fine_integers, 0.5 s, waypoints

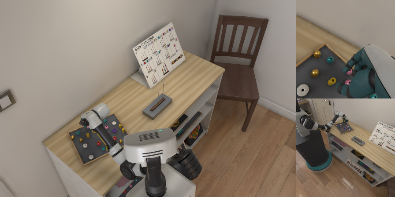R 656 -120 870, 0 14 -99, 100 -1 0, 12, tips 15 27 124, 15 65 125, 6 43 74, -10 40 66, -21 39 59. Base. Camera -230 302 2063, 49 -50 -72, -71 -70 0
65644,-11980,86993,-21561,-21431,-1544,1152,1534,2750,12402,1542,6456,12492,598,4348,7407,-1017,4041,6621,-2124,3919,5932,0,0,0

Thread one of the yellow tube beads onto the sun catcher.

65340,-11454,86518,-21646,-21330,-1552,1024,1462,2806,12465,1469,6582,12565,647,4340,7412,-1010,4030,6600,-2098,3918,5953,14,-1,1
